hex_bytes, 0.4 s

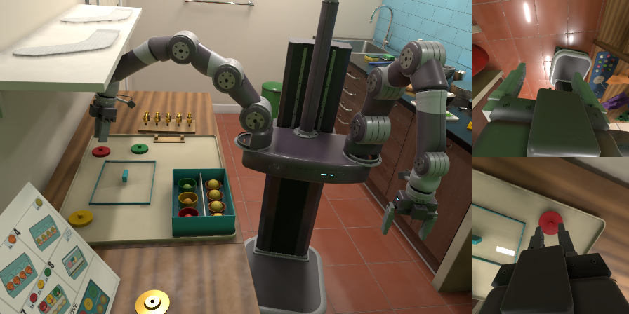R -429 611 1140, -18 97 -14, -62 0 79, 31. L 525 655 780, 0 100 0, -99 0 13, 94. Base. Camera 681, 4 50 87, 100 -8 0

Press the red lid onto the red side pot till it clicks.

7FD8008E27E77F77FBBFE800800800800800800000800800800
